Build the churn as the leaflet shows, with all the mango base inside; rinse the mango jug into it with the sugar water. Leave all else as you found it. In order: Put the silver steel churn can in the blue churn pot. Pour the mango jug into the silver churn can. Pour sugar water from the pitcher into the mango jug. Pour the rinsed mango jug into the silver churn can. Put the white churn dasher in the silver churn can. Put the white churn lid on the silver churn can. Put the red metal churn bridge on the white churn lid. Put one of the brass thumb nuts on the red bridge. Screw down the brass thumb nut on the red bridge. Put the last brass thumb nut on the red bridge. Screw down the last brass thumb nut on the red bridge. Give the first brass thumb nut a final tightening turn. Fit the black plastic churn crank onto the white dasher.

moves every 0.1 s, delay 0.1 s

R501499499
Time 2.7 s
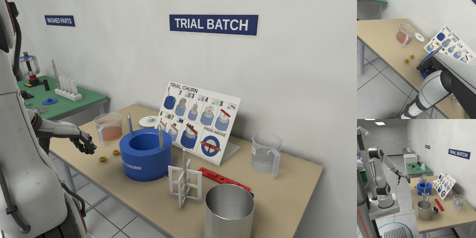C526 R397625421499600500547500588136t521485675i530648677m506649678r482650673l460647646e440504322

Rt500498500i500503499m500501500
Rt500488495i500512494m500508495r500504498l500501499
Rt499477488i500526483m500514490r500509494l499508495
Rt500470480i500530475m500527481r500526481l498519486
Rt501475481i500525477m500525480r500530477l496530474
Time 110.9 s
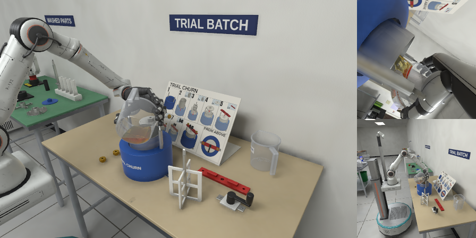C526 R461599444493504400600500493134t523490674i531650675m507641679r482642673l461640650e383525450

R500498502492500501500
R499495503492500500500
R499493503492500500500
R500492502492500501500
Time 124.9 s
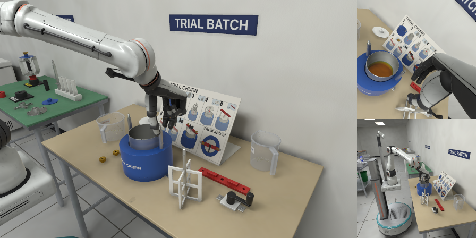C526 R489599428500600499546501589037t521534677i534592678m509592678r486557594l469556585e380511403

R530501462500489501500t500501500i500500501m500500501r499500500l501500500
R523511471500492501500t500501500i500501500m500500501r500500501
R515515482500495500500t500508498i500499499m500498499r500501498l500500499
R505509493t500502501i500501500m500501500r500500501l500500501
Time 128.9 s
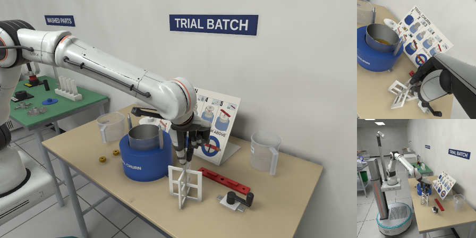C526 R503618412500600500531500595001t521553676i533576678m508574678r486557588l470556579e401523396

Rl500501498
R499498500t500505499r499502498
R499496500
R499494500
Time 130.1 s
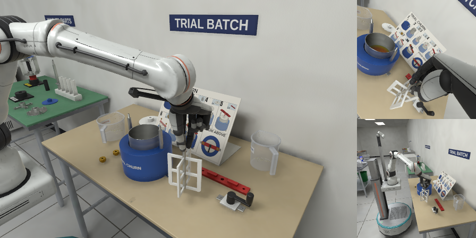C526 R503600412500600500532500595000t522553677i534576678m509574678r486559583l469558575e396519397

R496452504500503500500
R495452506499503500500
R491453510500503500500
R487456515500504500500
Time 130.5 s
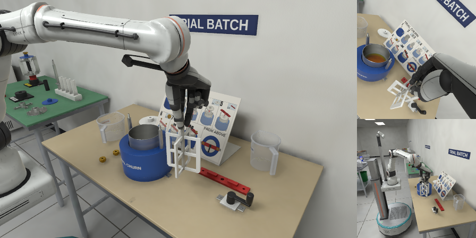C526 R501580415500600500537500593000t522553677i534576678m509574678r486560582l469559575e390516399

R483460519500505501500
R479464524500505501500
R475469529500505500500
R471474532500505500500
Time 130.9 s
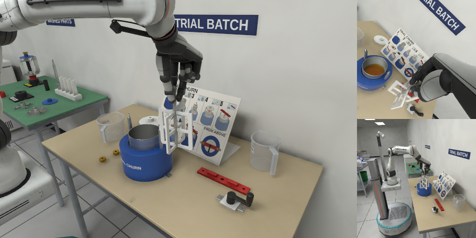C526 R493563424500600500544500590000t522553677i534576678m509574678r486560582l469559575e380510403

R469479534500505500500
R468482536500506500500
R468485537500506500500
R468488536501505500500
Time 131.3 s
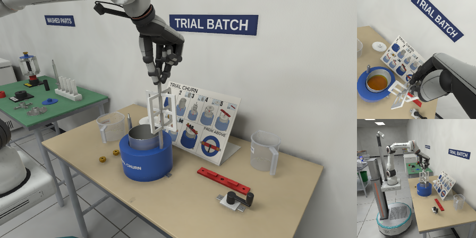C526 R480555439500600500552501586000t522553677i534576678m509574678r486560582l469559575e363505406

R469492535501505500500
R472497531500504500500
R476504527500504500500
R481511521501503500500
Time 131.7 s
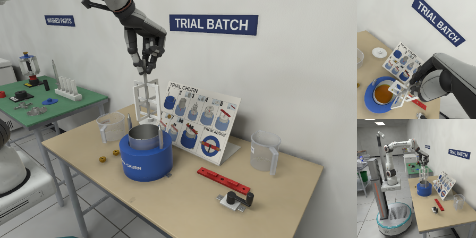C526 R467553454500600499558501582000t522553677i534576678m509574678r486560582l469559575e351504407

R486517516501502500500
R490522511
R494524506501501500500
R496523503
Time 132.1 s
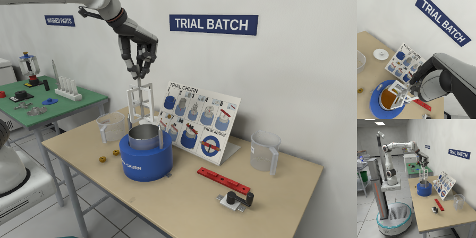C526 R461562461500600500560500580000t522553677i534576678m509574678r486560582l469559575e346504406

R498519501
R499514500
R499509499
R499505499
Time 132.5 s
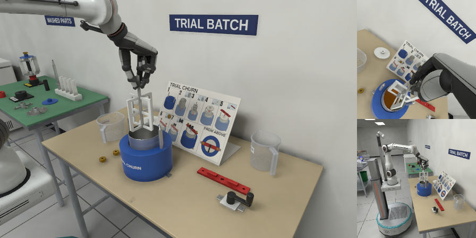C526 R461570462499600500561500579000t522553677i534576678m509574678r486560582l469559575e346504406

R500502499
hold
R499499500
R499498500
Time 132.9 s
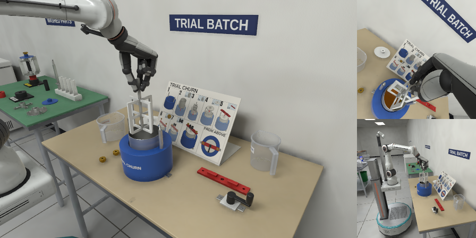C526 R461572462500600501561500579000t522553677i534576678m509574678r486560582l469559575e346504406

hold
hold
hold
R500499499
